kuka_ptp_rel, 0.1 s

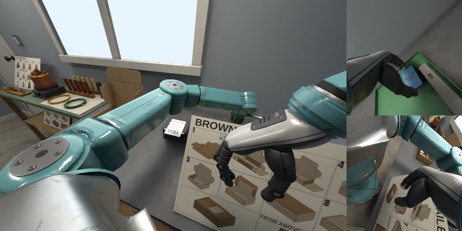R joints 111 3 -64 99 110 -93 1, 338 62 1036, -7 -28 -96, -25 93 -26, 40, tips 15 20 125, 21 74 126, 4 75 125. L joints 106 25 -102 63 59 -69 77, 728 235 841, 0 0 -100, -87 -50 0, 76, tips 15 -1 124, 21 -92 125, 4 -92 125. Torso joints 181. Base. Head 51 35. Camera 180 69 1250, 51 64 -58, 78 -62 0

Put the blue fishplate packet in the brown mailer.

R: PTP_REL {A1 -0.01, A2 -0.02, A3 -0.02, A4 -0.06, A5 -0.01, A6 -0.01, A7 -0.04}
R: GRIP(39.7)
L: PTP_REL {A1 -0.67, A2 -0.15, A3 -0.04, A4 -0.40, A5 -0.42, A6 0.52, A7 0.19}
L: GRIP(77.1)
